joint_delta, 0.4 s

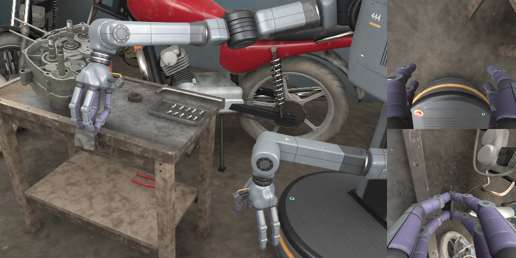R joints 73 18 -51 43 68 -75 -29, 922 -209 711, 33 33 -89, 63 62 46, 0, tips 23 -9 176, 22 10 176, -22 8 176, -22 -11 176. L joints -6 -6 -33 95 -8 -93 123, 452 5 375, 0 0 -100, 0 -100 0, 151, tips 22 88 176, 22 -88 176, -22 -88 176, -22 88 176. Torso joints 386. Camera 943 741 1248, -29 -80 -52, -94 33 2

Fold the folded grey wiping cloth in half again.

R500497500493502503490499t499524487i500467482m500465479r500534481
